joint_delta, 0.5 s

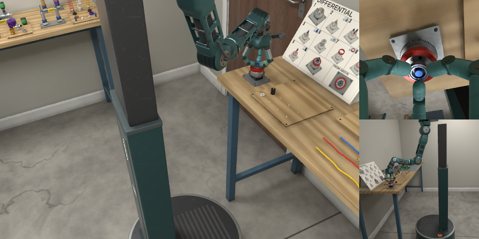R joints -27 12 92 15 -67 157, 453 224 63, 0 0 -100, -66 -75 0, 24, tips 0 -21 136, 17 10 136, -17 10 136. Torso joints 825. Base. Camera -255 -895 830, 23 75 -63, 94 -35 -6

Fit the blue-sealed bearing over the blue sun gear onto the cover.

R501503515498481504507t500497500i503502500m497502500 B500500500
